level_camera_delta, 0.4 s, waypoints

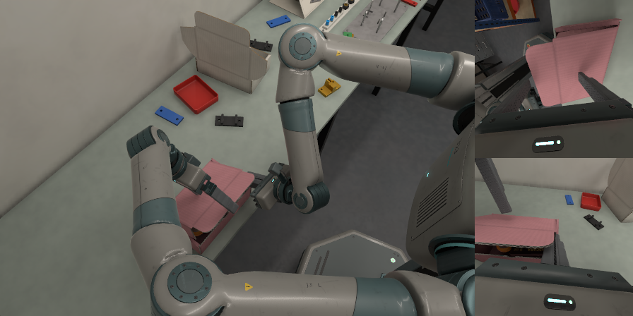R 10 917 485, -65 56 51, 64 5 77, 2. L -54 844 382, 47 88 -4, -72 41 56, 126. Base. Camera 1825, 1 86 51, 100 -1 0

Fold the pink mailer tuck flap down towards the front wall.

R500500500500500501499 L508515498501500500500 B499500500
